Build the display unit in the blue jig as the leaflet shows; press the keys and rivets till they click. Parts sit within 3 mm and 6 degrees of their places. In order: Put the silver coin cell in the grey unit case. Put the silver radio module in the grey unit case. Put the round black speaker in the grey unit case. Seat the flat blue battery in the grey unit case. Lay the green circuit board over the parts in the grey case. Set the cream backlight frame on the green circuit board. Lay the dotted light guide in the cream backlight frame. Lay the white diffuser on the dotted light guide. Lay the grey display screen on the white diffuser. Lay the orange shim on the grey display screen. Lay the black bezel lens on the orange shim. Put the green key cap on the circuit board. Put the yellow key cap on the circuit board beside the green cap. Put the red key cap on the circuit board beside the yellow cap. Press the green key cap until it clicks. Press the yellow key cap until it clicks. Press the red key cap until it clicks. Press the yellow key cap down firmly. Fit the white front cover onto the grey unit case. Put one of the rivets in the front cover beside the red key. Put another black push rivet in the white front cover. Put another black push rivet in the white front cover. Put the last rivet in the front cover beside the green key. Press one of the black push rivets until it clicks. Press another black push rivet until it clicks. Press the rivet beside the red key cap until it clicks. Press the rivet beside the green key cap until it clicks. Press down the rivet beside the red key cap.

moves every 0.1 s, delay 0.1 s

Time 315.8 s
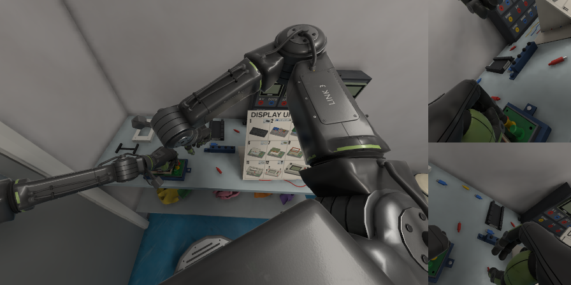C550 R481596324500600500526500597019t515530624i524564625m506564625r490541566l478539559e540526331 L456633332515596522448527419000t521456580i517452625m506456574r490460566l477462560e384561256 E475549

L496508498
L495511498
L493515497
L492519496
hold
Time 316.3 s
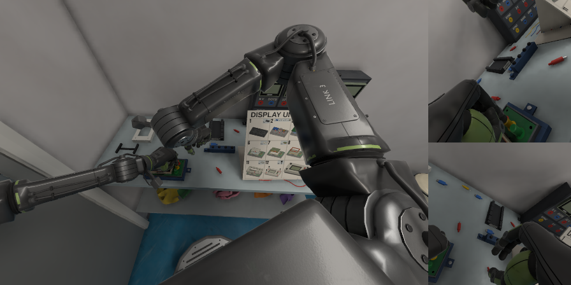C549 R480596325500600500526500597019t515530624i524564625m506564625r490541566l478539559e540527331 L455633333516596523448528420000t521456580i517451625m506456574r490460566l477462560e384562256 E475549

L493519497i500502499
L493519497
L492519496i500503499
L492519497i501506498
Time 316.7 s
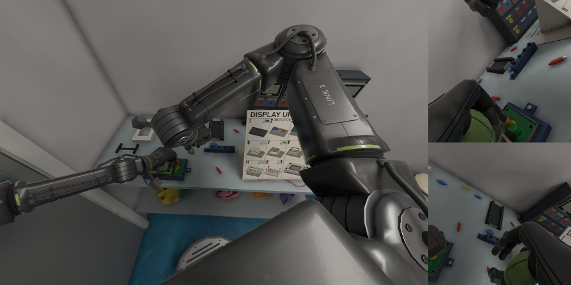C549 R480596325500600500526500597019t515530624i524564625m506564625r490541566l478539559e540527331 L455633333516596524448529420000t521456580i517450625m506456574r490460566l477462560e383562256 E475549

L492519498
L493519499i500504499
L494519498i500504499
L494519496
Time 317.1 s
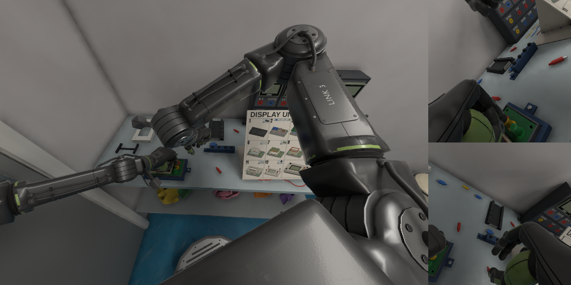C549 R480596325500600500526500597019t515530624i524564625m506564625r490541566l478539559e540527331 L455633333516596524448529420000t521456580i517452625m506456574r490460566l477462560e383562256 E475549

L494519495i500503499
hold
L493518497
L495514498
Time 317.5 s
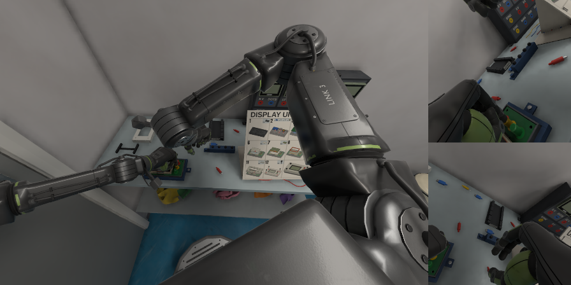C549 R480596325500600500526500597019t515530624i524564625m506564625r490541566l478539559e540527331 L455633333516596524448528420000t521456580i517451625m506456574r490460566l477462560e384562256 E475549

L497508498
L499503499
L501497500
L501489498i500503499e500485503
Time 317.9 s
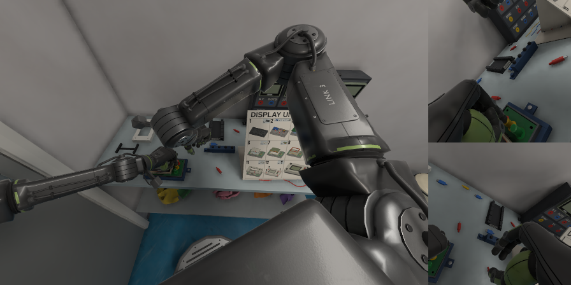C550 R480596325500600500526500597019t515530624i524564625m506564625r490541566l478539559e540527331 L456633332515596522448527419000t521456580i517452624m506456574r490460566l477462560e384561256 E475549

L499482495e498482500
L493483486i500499500
L486490476i500498501
L482495470
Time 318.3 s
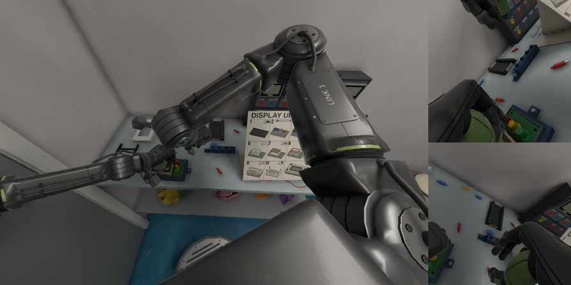C550 R481597324500600500526500597019t515530624i524564625m506564625r490541566l478539559e540527330 L454628328514597522448526419000t521456580i518455624m506456574r490460566l477462560e380556251 E475549

L482496470i500498501
L485497475
L489498481
L495499490
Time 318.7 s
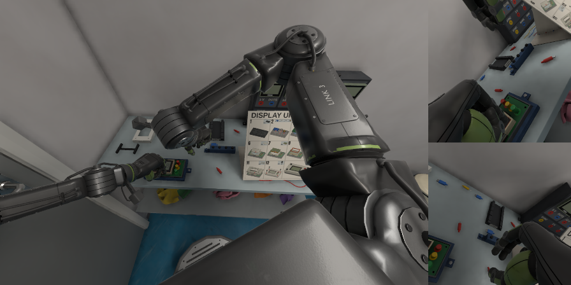C550 R481597324500600500526500597019t515530624i524564625m506564625r490541566l478539559e541527331 L447626318514597522448526419000t521456580i518453624m506456574r490460566l477462560e376555242 E475549

hold
L502499499
hold
L501497500
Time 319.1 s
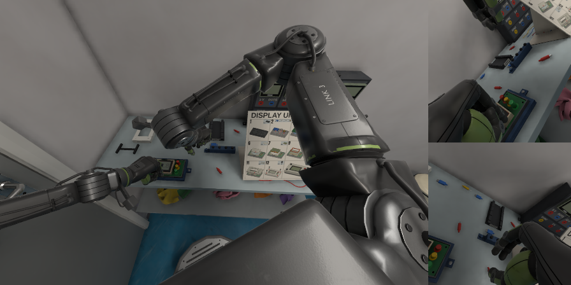C550 R481597324500600500526500597019t515530624i524564625m506564625r490541566l478539559e541527331 L445626315514597522448526419000t521456580i518453624m506456574r490460566l477462560e374554239 E475549

L499490501500499500500
L497483503499497500500
L493485509498491500500
L489491515497486500500e502498505
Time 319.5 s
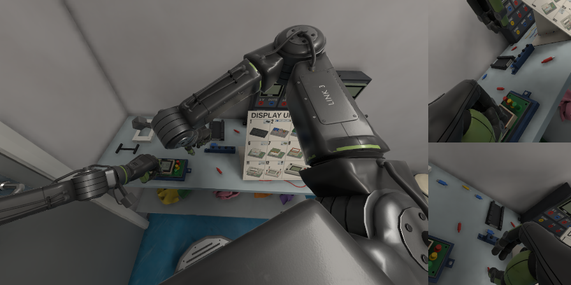C550 R481597324500600500526500597019t515530624i524564625m506564625r490541566l478539559e541527331 L444622317513597521451525416000t521456580i518453624m506456574r490460566l477462560e374551239 E475549

L487496518497483499500e503501507
L486496520497482499500e503503507
L485496519497482500500e504502509
L485496519497482500500
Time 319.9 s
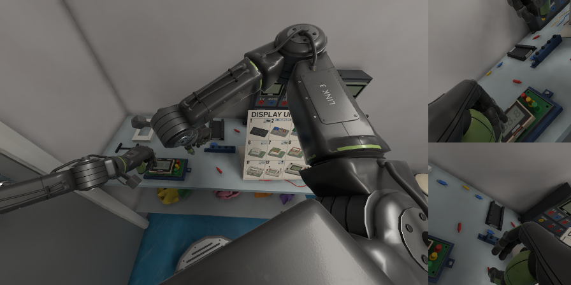C550 R481596324500600500526500597019t515530624i524564625m506564625r490541566l478539559e541526330 L439619324510598520471522407000t521456580i518453624m506456574r490460566l477462560e375551241 E475549

L485497519497482500500
L486496519497483500500
L486497519497483500500
L486497519497482500500
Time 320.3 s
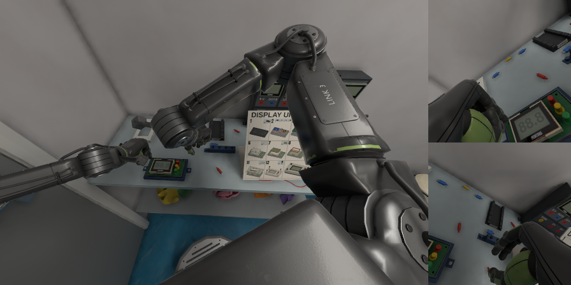C550 R481597324500600500526500597019t515530624i524564625m506564625r490541566l478539559e541526330 L432618332506598517498517401000t521456580i518453624m506456574r490460566l477462560e378551246 E475549

L486497519497482500500
L485496519497483500500e511496517
L485496519497483500500
L485496519497482500500
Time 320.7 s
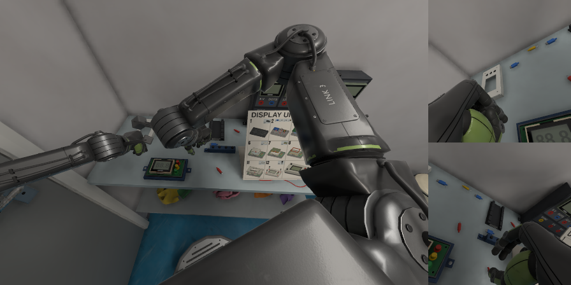C550 R481596324500600500526500597019t515530624i524564625m506564625r490541566l478539559e541526330 L424617342502599513528511405000t521456580i518453624m506456574r490460566l477462560e383550255 E475549

L485496519497482500500
L485496519497483500500
L486497519497483500500
L485497519497482500500
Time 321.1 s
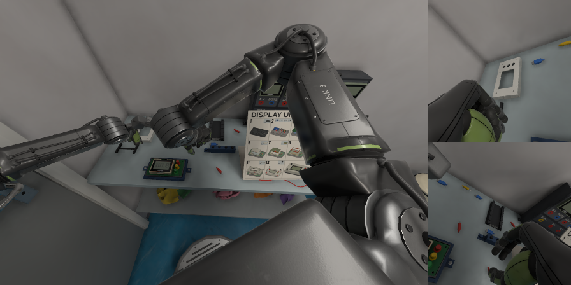C550 R481596324500600500526500597019t515530624i524564625m506564625r490541566l478539559e541526330 L417616349501600508550507414000t521456580i518453624m506456574r490460566l477462560e388551261 E475549

L485496519497482500500e522499521
L485496519498483500500
L485495519498483500500
L486497517497484500500
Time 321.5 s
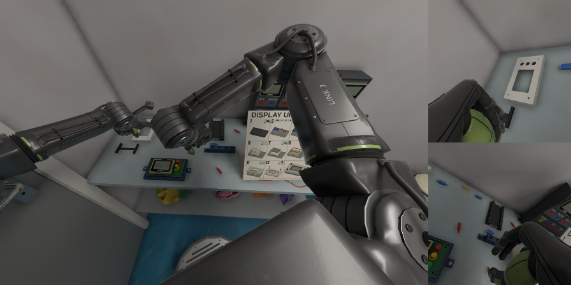C550 R481596324500600500526500597019t515530624i524564625m506564625r490541566l478539559e541526330 L410615359500600503573502432000t521456580i518453624m506456574r490460566l477462560e399551271 E475549

L489497513498487500500
L492497509499491500500
hold
L499498500500499501500
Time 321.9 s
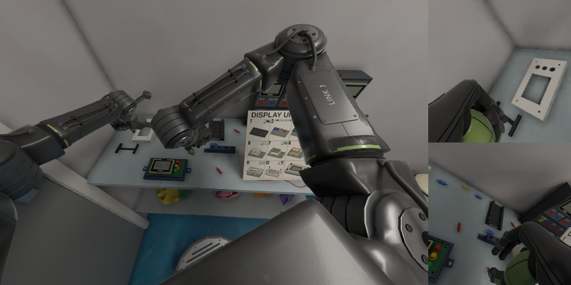C550 R481597324500600500526500597019t515530624i524564625m506564625r490541566l478539559e540526330 L405614364501600500584499446000t521456580i518453624m506456574r490460566l477462560e407553276 E475549

L500499498
hold
hold
L499499498
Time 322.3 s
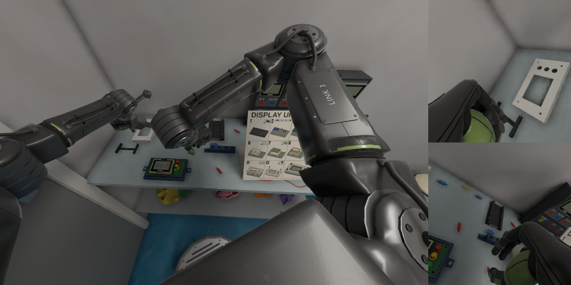C550 R481596324500600500526500597019t515530624i524564625m506564625r490541566l478539559e541526330 L405614364500600500584500446000t521456580i518453624m506456574r490460566l477462560e407553276 E475549

L497499497500499500500 B500500498
L496499496 B500499497
L495498495 B500498495
L494498494500499500500 B501498494
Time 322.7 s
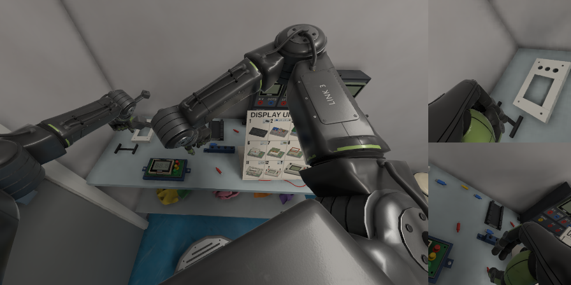C550 R481596324500600500526500597019t515530624i524564625m506564625r490541566l478539559e541526330 L404614363500600500585500447000t521456580i518453624m506456574r490460566l477462560e406553275 E475549

L492498493500498500500 B501498493
L490499492 B500498492
L489499490500498500500 B500498491
L488498489e491497494 B501497490
